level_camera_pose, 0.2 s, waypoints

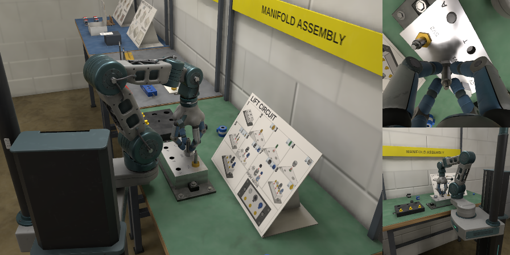R -4 690 1103, 0 100 0, -50 0 87, 25, tips 0 -22 157, 22 0 157, 0 22 157, -22 0 158. Base. Camera 1701, 0 49 87, 100 -1 0
R499672526500600500450500587025t500500500i500500500m500500500r500500500 B500500500

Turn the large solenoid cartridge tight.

R499673526500600500414500550025
